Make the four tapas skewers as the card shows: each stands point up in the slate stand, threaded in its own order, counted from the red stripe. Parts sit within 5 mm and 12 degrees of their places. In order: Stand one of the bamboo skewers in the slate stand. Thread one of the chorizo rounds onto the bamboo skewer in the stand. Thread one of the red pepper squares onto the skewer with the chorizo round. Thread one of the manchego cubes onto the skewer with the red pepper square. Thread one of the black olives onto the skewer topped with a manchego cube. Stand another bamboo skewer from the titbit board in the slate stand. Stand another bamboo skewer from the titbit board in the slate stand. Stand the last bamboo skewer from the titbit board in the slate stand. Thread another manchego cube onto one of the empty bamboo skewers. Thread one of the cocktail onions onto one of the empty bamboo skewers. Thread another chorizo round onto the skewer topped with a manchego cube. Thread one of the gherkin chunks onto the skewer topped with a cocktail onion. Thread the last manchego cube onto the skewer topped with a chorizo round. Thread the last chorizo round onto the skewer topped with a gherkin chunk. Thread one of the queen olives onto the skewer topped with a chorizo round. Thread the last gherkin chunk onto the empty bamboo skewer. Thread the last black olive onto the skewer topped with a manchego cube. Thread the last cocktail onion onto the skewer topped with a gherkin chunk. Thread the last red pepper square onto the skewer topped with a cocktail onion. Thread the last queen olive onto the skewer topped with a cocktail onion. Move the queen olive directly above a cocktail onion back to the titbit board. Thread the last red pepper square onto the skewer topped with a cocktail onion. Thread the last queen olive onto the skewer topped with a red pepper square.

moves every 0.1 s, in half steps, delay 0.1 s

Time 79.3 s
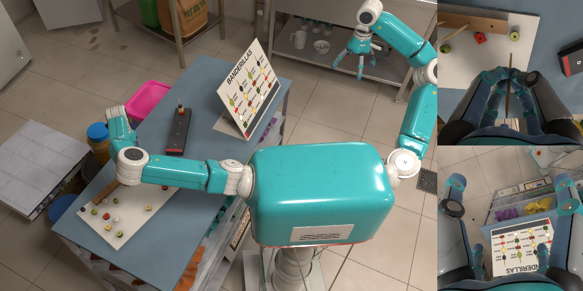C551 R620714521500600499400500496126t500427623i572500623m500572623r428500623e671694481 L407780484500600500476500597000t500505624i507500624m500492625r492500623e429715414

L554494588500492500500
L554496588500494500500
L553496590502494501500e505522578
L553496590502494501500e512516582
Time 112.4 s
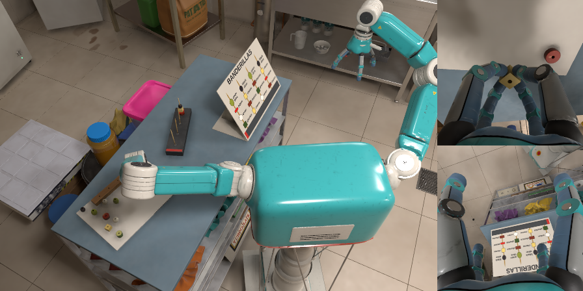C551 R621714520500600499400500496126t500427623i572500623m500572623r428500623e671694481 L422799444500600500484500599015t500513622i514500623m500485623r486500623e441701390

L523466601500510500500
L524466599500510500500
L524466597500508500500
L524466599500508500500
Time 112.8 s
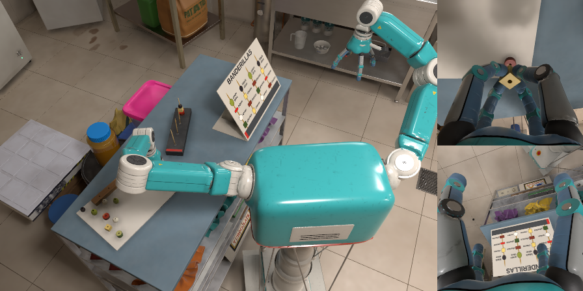C551 R621714521500600499400500496126t500427623i572500623m500572623r428500623e671694481 L428791469500600500491500600015t500513622i514500623m500485623r486500623e434708401

L524466599501508498500
L526466598501510498500
L526466598500510500500
L524466599501508502500
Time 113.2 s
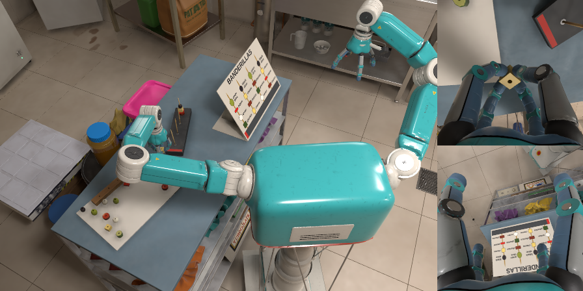C551 R621714521500600499400500496126t500427623i572500623m500572623r428500623e671694481 L433784491500600500498500600015t500513622i514500623m500485623r486500623e429717418

L524466599502508501500
L524466599500510500500e508532595
L524466597500510500500
L524468591502508501500
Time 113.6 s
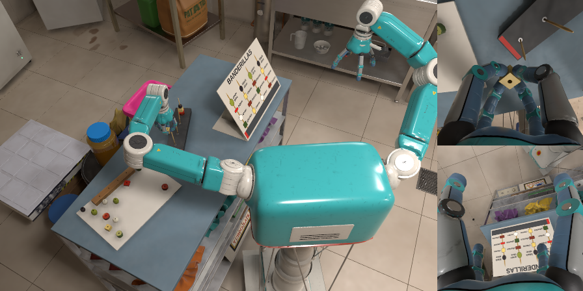C551 R620714521500600499400500496126t500427623i572500623m500572623r428500623e671694481 L437779510501600500504500600015t500513622i514500623m500485623r486500623e430724438

L521472580502508501500
L515476562
L511482544499504502500
L507486529
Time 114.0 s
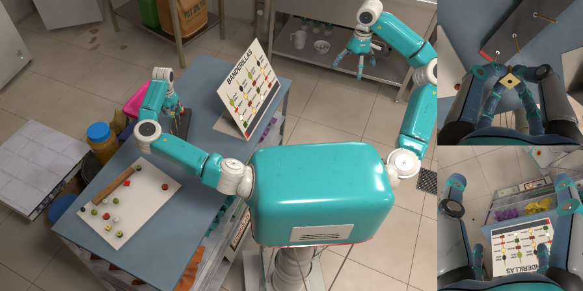C551 R621714521500600499400500496126t500427623i572500623m500572623r428500623e671694481 L441774524500600500508500600015t500513622i514500623m500485623r486500623e436727453

L504490517
L502494507502500501500
hold
hold
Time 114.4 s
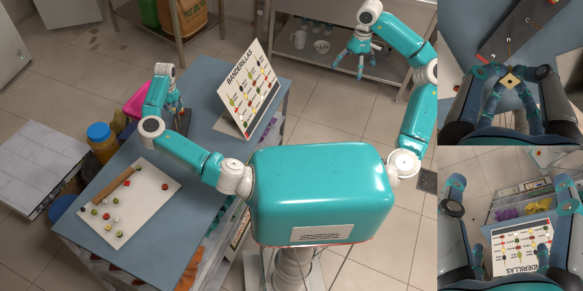C551 R620714521500600499400500496126t500427623i572500623m500572623r428500623e671694481 L442774527500600500509500600015t500513622i514500623m500485623r486500623e437727455

hold
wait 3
L501496496
hold
hold
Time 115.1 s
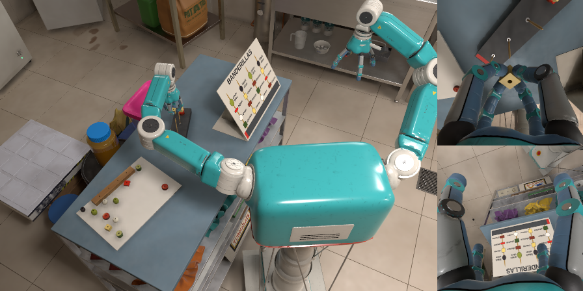C551 R620714521500600499400500496126t500427623i572500623m500572623r428500623e671694481 L442774527500600500509500600015t500513622i514500623m500485623r486500623e437727455

hold
L498510499
L496524501
L498534501
L498536499
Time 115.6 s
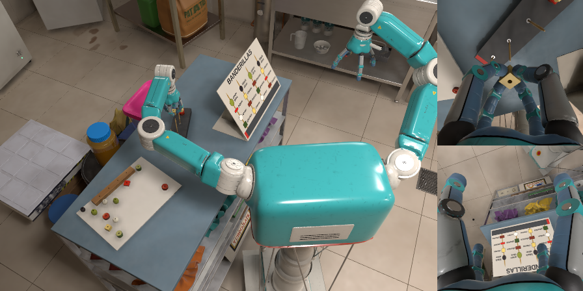C551 R620714521500600499400500496126t500427623i572500623m500572623r428500623e671694481 L441777527500600500509500600015t500513622i514500623m500485623r486500623e437729455

L501530498
L501522498
L501522498
L499524498
